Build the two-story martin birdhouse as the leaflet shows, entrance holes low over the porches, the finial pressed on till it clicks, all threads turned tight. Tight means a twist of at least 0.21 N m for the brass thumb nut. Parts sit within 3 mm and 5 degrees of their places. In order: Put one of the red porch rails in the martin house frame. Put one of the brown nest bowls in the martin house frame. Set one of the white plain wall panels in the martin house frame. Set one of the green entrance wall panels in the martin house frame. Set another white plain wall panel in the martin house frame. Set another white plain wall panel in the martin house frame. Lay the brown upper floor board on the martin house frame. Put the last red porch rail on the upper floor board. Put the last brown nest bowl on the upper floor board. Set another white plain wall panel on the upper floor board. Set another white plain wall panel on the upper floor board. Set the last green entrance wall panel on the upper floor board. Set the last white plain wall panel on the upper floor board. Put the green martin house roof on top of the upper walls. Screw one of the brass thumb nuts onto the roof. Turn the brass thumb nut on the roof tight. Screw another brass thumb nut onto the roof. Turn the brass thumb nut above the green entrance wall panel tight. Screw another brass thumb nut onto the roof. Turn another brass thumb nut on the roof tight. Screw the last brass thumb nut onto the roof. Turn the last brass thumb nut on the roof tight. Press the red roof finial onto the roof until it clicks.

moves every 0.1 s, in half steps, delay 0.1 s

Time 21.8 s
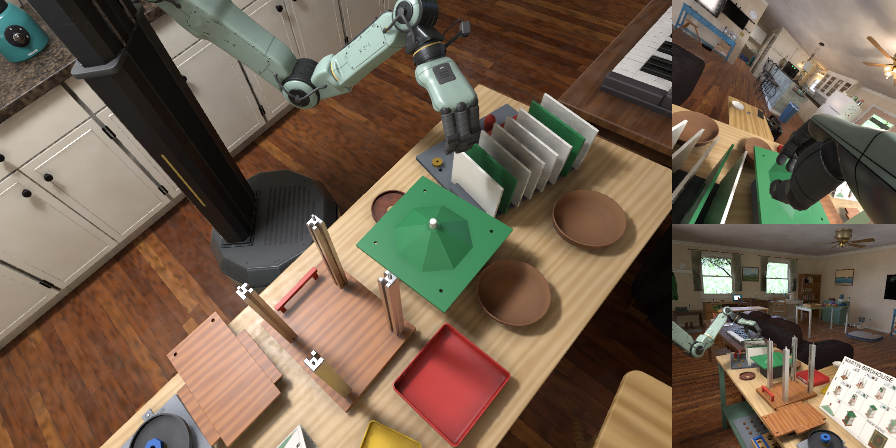C558 R534665396508595469529468410025t520534649i527578650m505578650r483578645e448668459

B516500520
B527501538
R508504504 B536502556
B543504566
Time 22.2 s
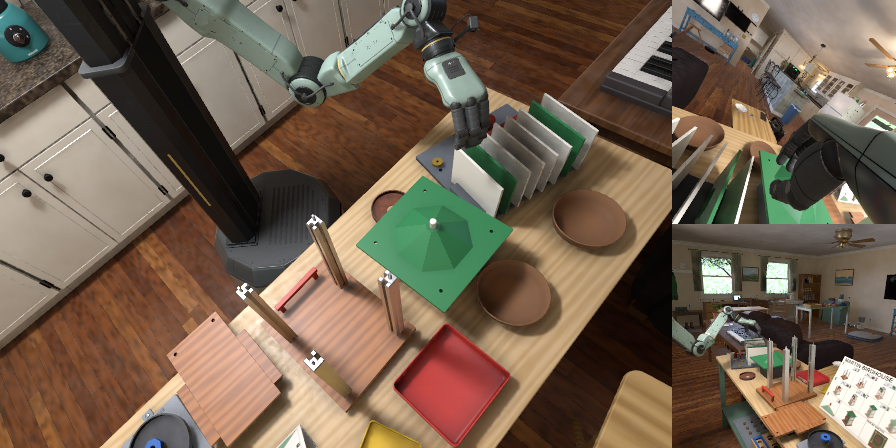C558 R546665404510595470533469411025t520534649i527578650m505578650r483579645e460668465

R502500506 B547504569
B547505566
B544504561
B538504551
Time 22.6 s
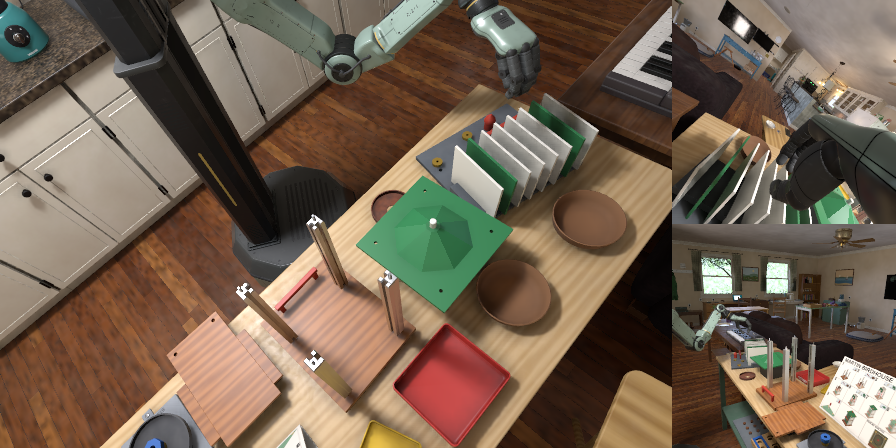C558 R577665440514595472549468419025t520534649i527578650m505578650r483578645e480668484

R498498498 B529504540
B519503526
R494496496
R496496492 B502503495
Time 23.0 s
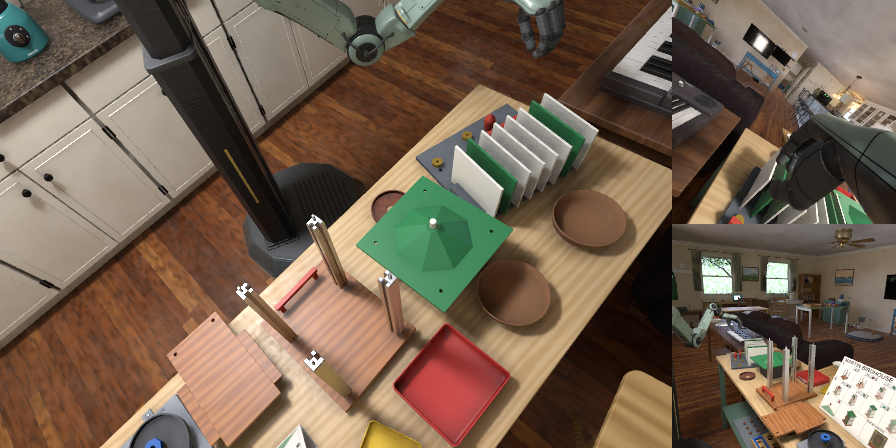C558 R591666463517595473557468424025t520534649i527578650m505578650r483579645e488668494

B502503487
R500500498 B504502480
B505502473
R502502500 B507502467
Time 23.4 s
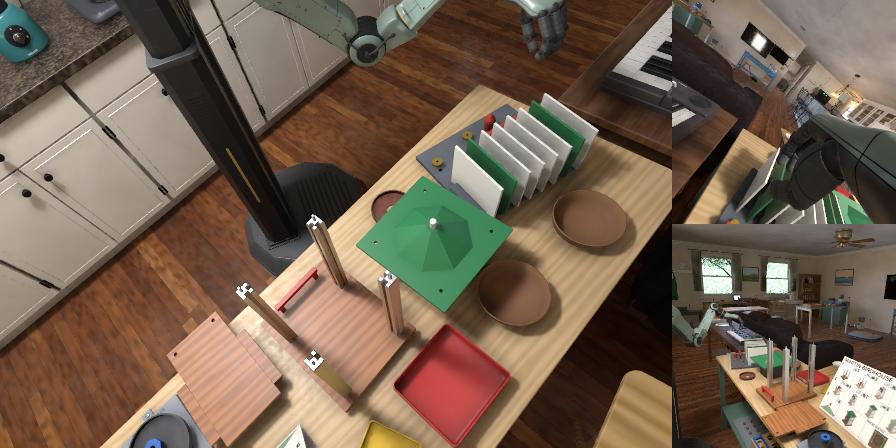C558 R591665454516595473553468422025t520534649i527578650m505578650r483579645e490668489

B508502461
R498498496 B509502454
B511502449
B512502444
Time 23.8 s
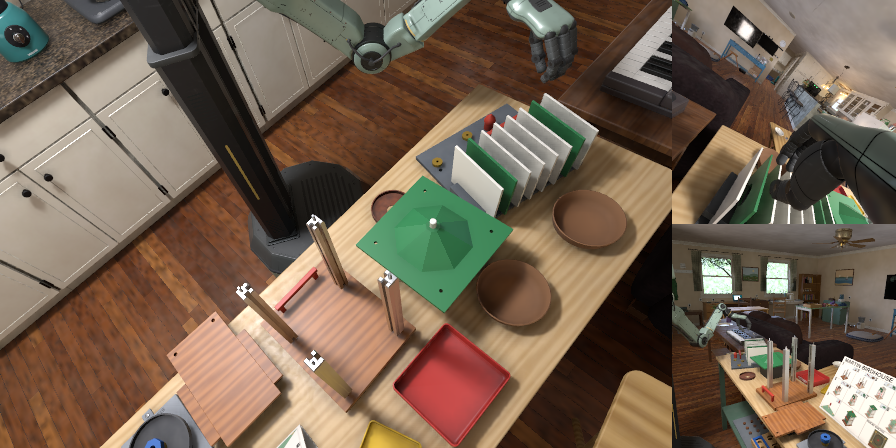C558 R590665436513595471545468417025t520534649i527578650m505578650r483579645e493668482

R500502500500502500500 B513502438
B514502433
R500500498 B514501429
B515501426
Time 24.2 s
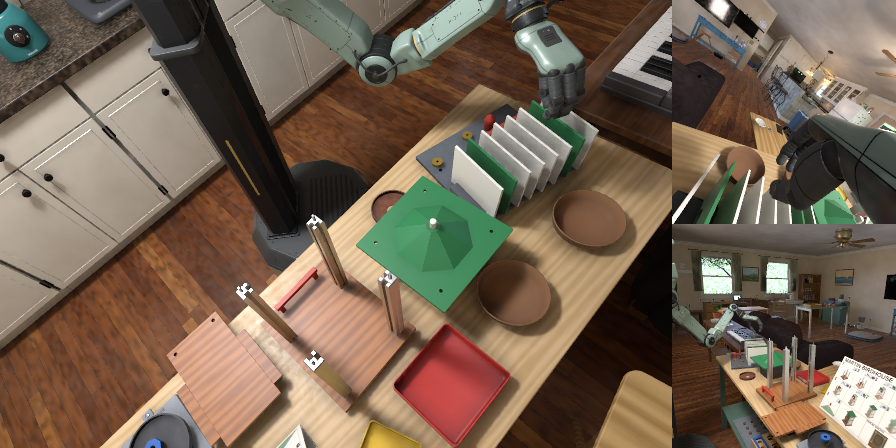C558 R583665403507595469528468409025t520534649i527578650m505578650r483579645e497668464

B515501425
B516501423
B516501423
B516501423
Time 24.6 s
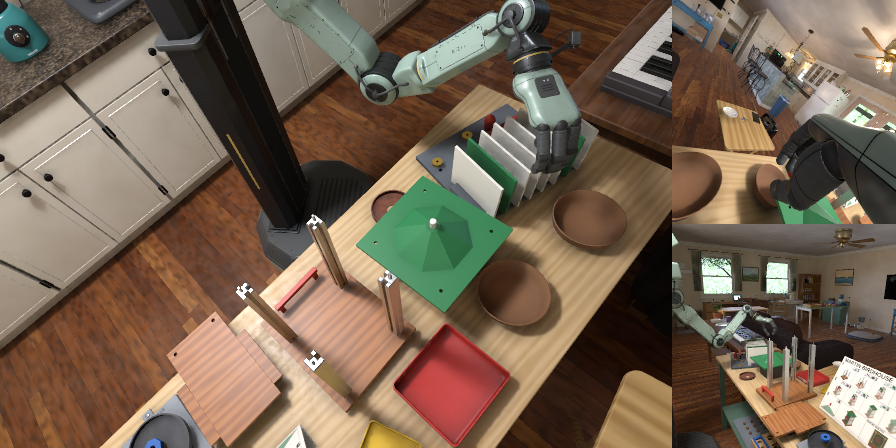C558 R570665369501595468510468406025t520534649i527578650m505578650r483579645e498668446

B515501424
B515501427
B514501431
B514501436
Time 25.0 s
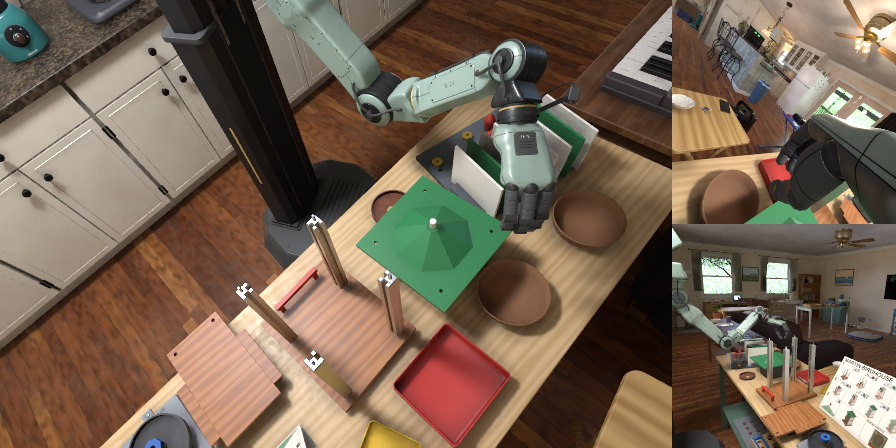C558 R550665340495595469490468406025t520534649i527578650m505578650r483579645e495668430

B513501442
B512501447
B510501454
R500498502 B509501461
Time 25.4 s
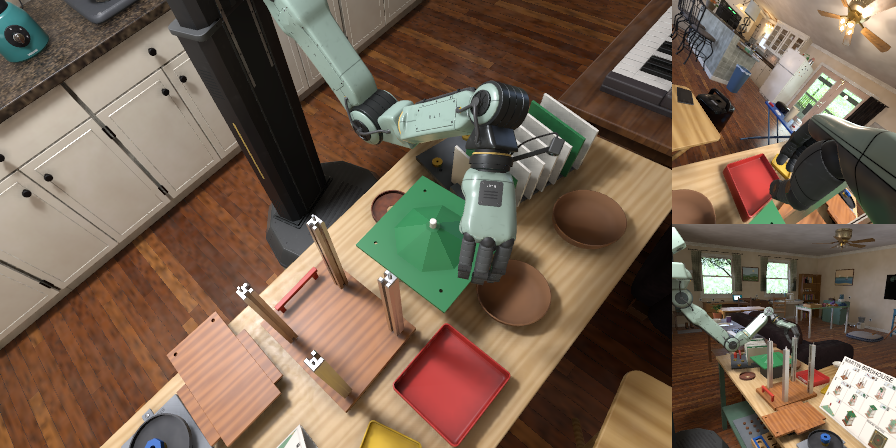C558 R533665321490595470477468408025t520534649i527578650m505578650r483579645e491668420

B507501469
R502500502 B506501477
R502500502 B504501485
R504500502500498500500
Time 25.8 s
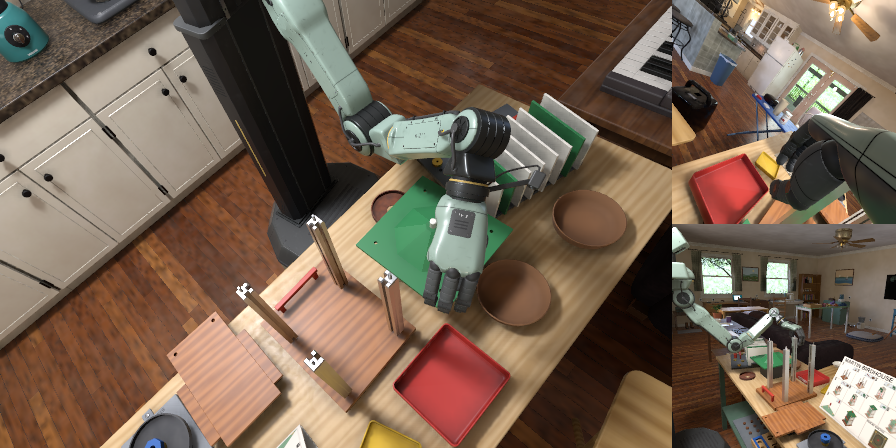C558 R519665310488595471468468411025t520534649i527578650m505578650r483579645e487668412

hold
R500498502
hold
hold
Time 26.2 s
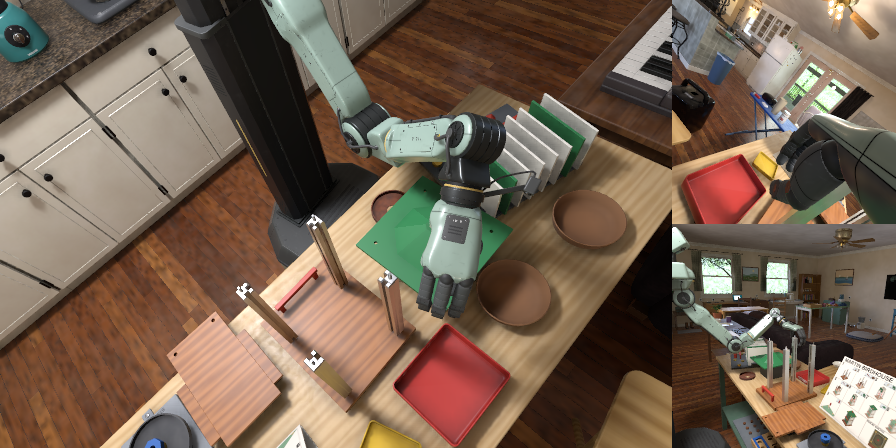C558 R518665310488595471468468411025t520534649i527578650m505578650r483579645e487668412

hold
hold
R508504504 B500500500
R518512507500502500500
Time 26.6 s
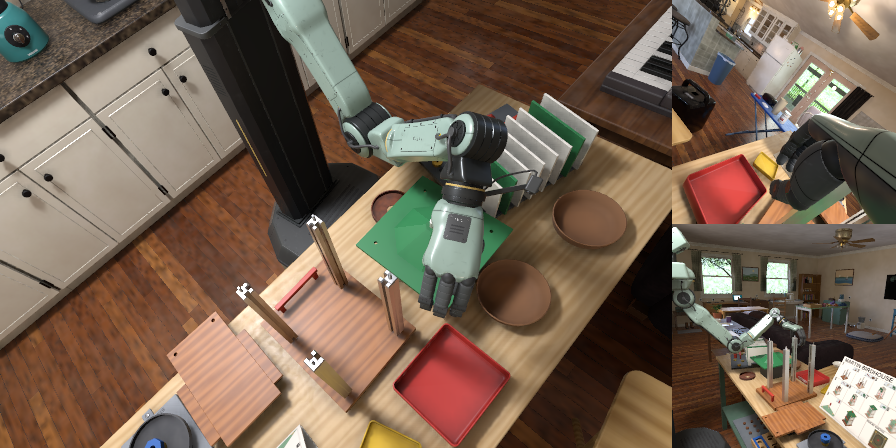C558 R519665310488595471468468410025t520534649i527578650m505578650r483579645e488668412

R535524514
R551534524500504500500
R568546533498506500500
R582556540498508500500
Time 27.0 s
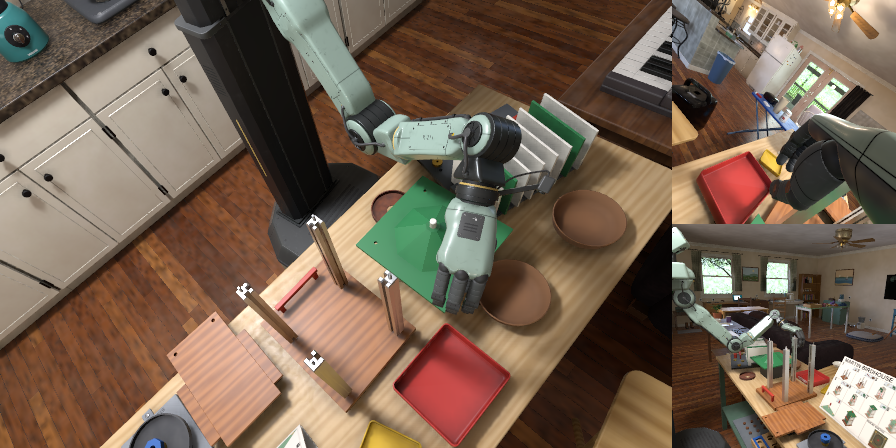C558 R528671314487595471466468411025t520534649i527578650m505578650r483579645e492668416

R588560546498508500500
R588562550498508500500
R586562552500508498500
R585560556500506498500
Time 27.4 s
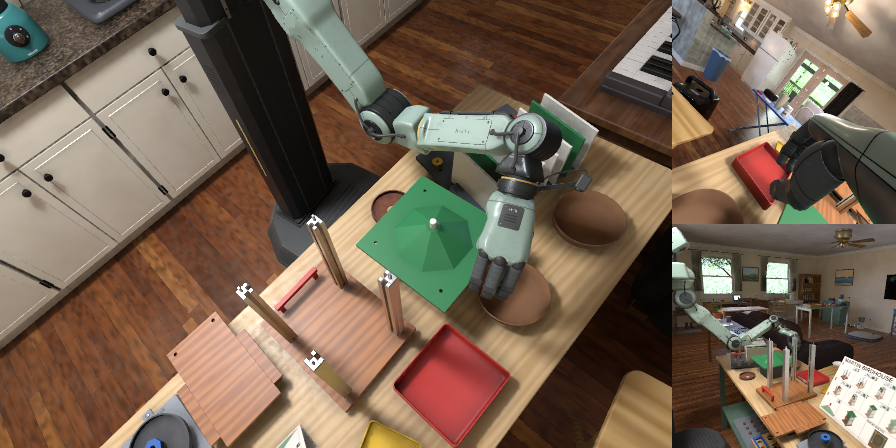C558 R544683323485594470461467414025t520534649i527578650m505578650r483579645e499667421

R579560561498506500500
R573558561498508500500
R559550555500508498500
R542538546500506498500
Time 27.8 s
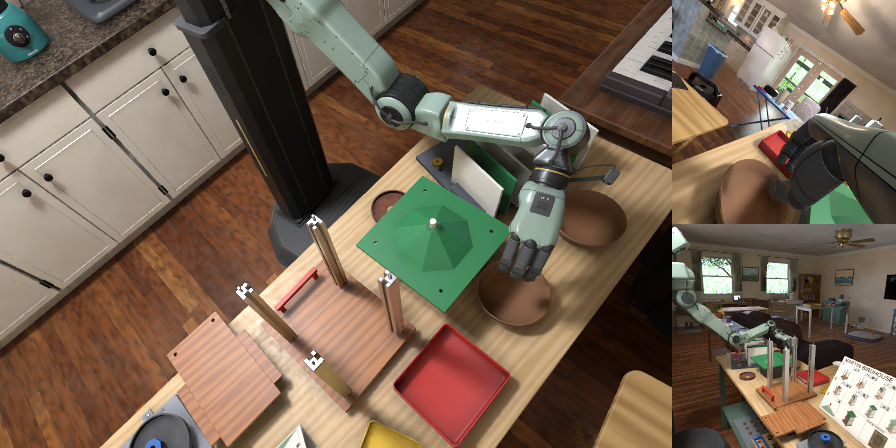C558 R563698337483594470455465417025t520534649i527578650m505578650r483578645e511661427

R525524533
R517512519
R508506508502502500500
hold
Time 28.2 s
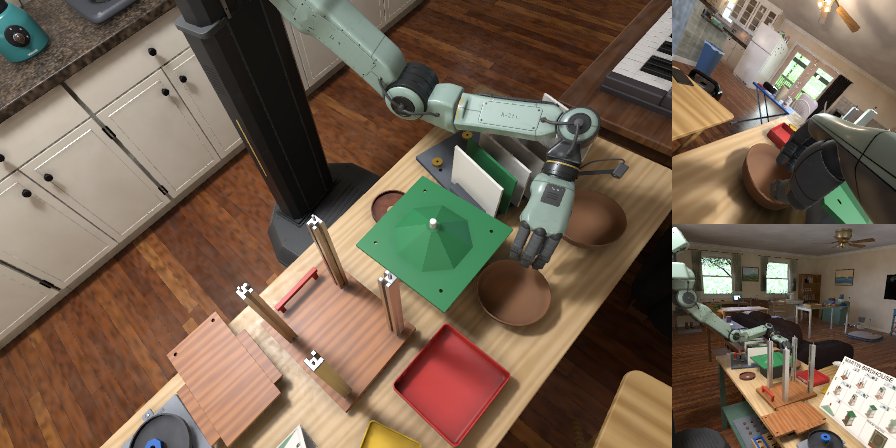C558 R568703344483594470453465419025t520534649i527578650m505578650r483579645e513659429

R500500500
hold
hold
hold
hold
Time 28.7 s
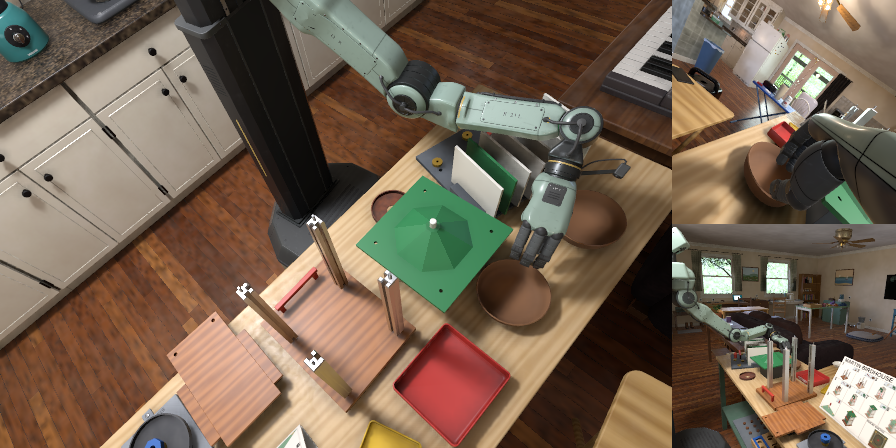C558 R569703344483594471453466419025t520534649i527578650m505578650r483579645e514659429

R500510500
R498522498
R498536498500498500500
R500546496
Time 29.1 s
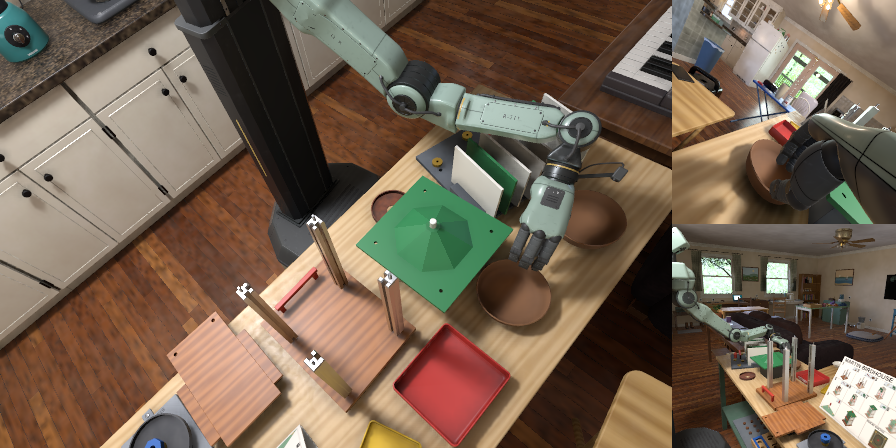C558 R569708344483594471453466418025t520534649i527578650m505578650r483579645e514659429

R500546498
R500538498498500498500
R500530500
R500522502
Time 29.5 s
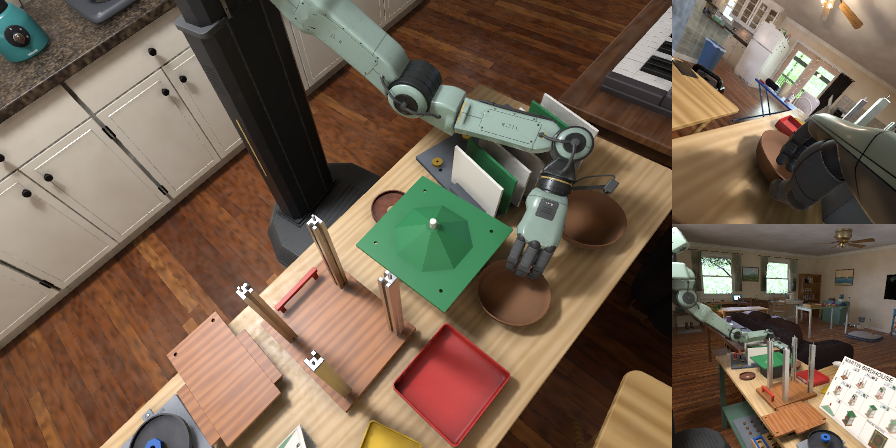C558 R568716343483594470453465419025t520534649i527578650m505578650r483579645e514658428

R500512500
hold
hold
hold
Rt500504500i500496500m500496500r500497500
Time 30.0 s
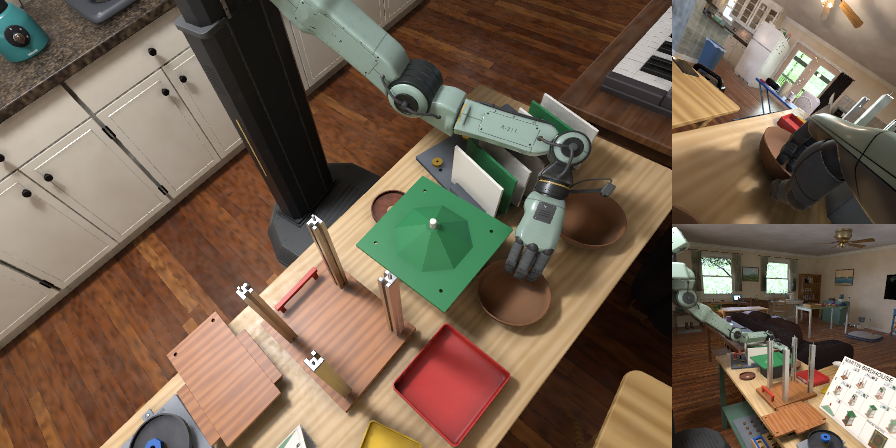C558 R568718343483594470453465419025t520534649i527578650m505578650r483579645e515657428

Rt500506500i500495500m500495500r500496500
Ri500495500m500495500r500496500
Rt500505500i500494500m500495500r500496500
Rt500505500i500495500m500495500r500496500
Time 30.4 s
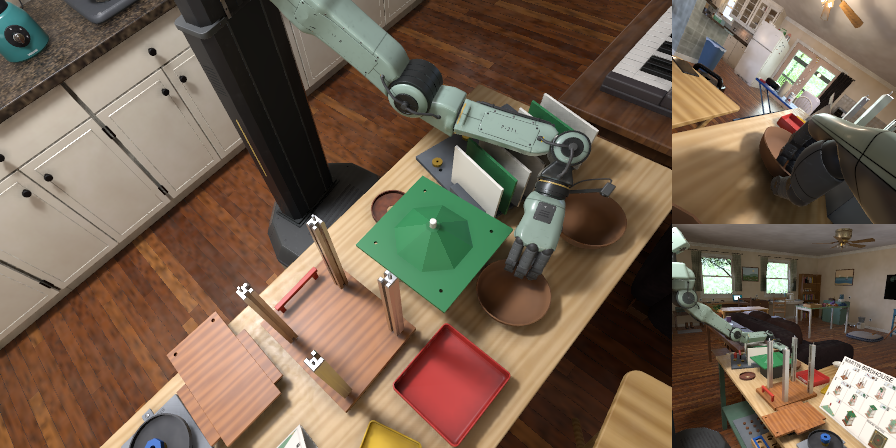C558 R568718343483594470453466419013t520540649i527572650m505572650r483574645e515657428

Rt500505500i500494500m500495500r500496500
Rt500505500i500494500m500495500r500496500
Rt500505500i500496500m500495500r500496500
Rt500500499i500499499m500495500r500496500
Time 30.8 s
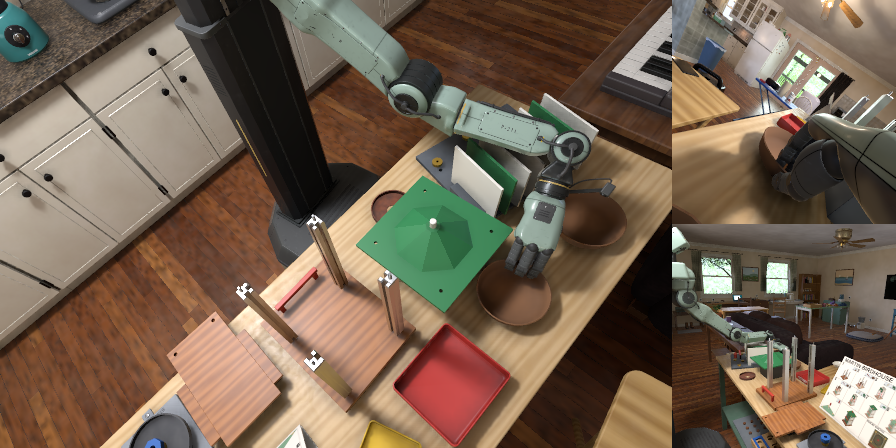C558 R568718343483594470453466419004t520544649i527568651m505567650r483570645e515657428

Rt500509497i499493497m500499499r500493500
Rt501517494i499488496m500498498r501498499
Rt501518494r501498499
Ri500489496m500498498r501498499
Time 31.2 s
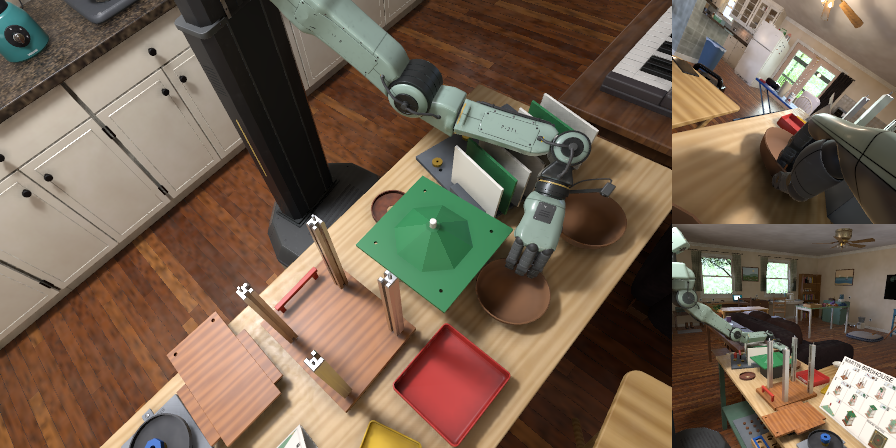C558 R568718343483594470453466419001t520545649i527567651m505564649r484567645e515657428

Rr500499499
hold
Rr500498499
hold
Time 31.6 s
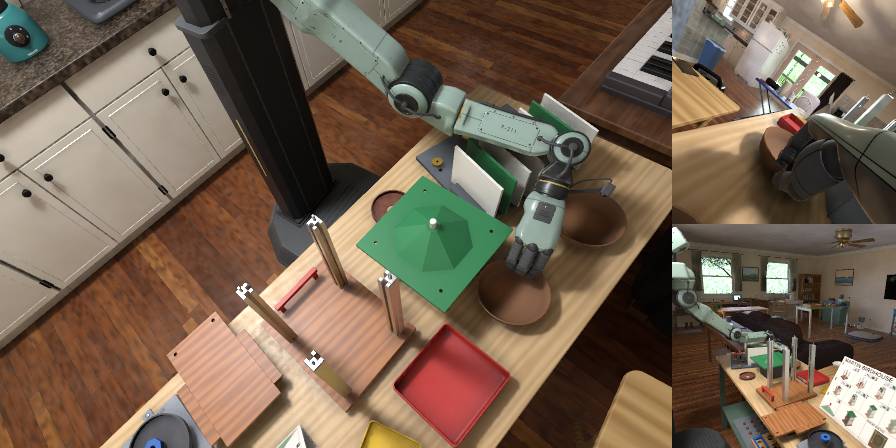C558 R568718343483594470453466419001t520546649i527567650m505564648r484568645e515657428

R500494502498500502500
R502484502496500504500
R502472500492498506500
R500460496490496504500
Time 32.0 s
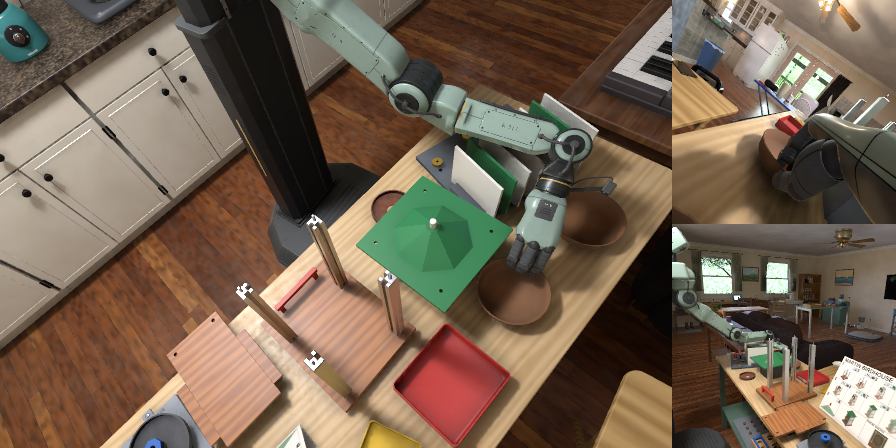C558 R569716343482593468454463419001t520546649i527567650m505564648r484568645e515657429

R495458486492492502500t501517494i499488495
R491458472494486498500t501519493i499486495m501497499
R484462465496480494500t502521492i499485495m501496499
R480458459496476492500t502522491i499485494r500497499
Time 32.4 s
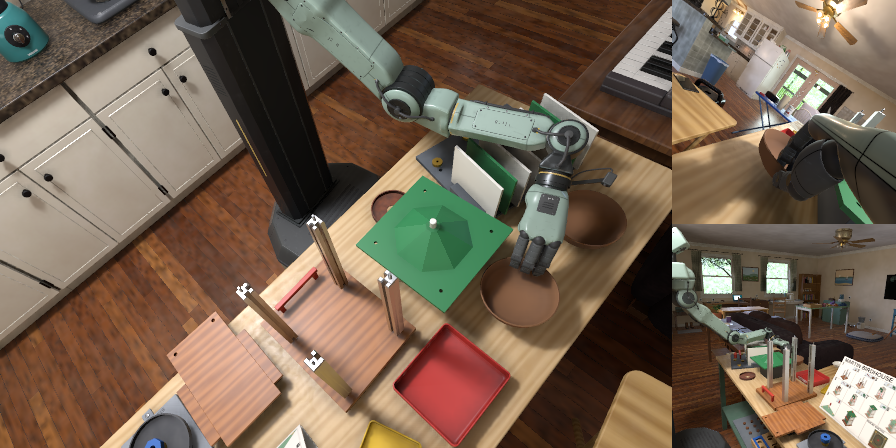C558 R567706338486591461463459417000t520546648i527567651m506564649r484568645e508665430

R474452453496474492500
R470448451494474490500i500484494r500496498
R462440450494472492500
R452428448494470494500
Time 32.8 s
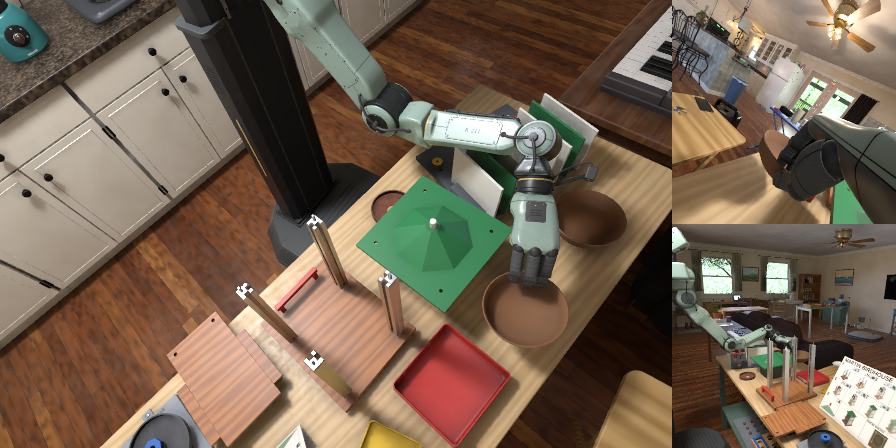C558 R561694327500590457478458412000t521546648i528567651m506564649r483567645e496673429

R442418451492470494500
R434412455492472494500
R428408461492476496500
R424408467490480500500
